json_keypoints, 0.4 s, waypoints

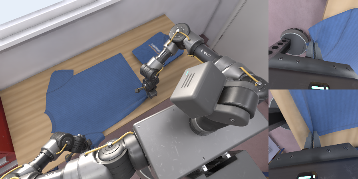R 374 -43 34, 0 0 -100, 100 10 0, 5. L 230 444 37, 0 0 -100, 100 10 0, 4. Base. Camera 48 202 1021, 38 -16 -91, -43 -90 -2
{"right": {"points": [374.2, -43.0, 153.9, 361.5, -44.0, 33.9, 386.3, -41.6, 33.9]}, "left": {"points": [229.5, 443.8, 157.4, 241.7, 445.0, 37.4, 217.4, 442.6, 37.4]}, "base": [0.0, 0.0, 0.000]}

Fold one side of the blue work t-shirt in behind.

{"right": {"points": [346.8, -46.0, 154.8, 333.1, -47.2, 34.8, 359.7, -44.6, 34.8]}, "left": {"points": [201.9, 440.0, 158.7, 215.0, 441.2, 38.7, 188.4, 438.6, 38.8]}}
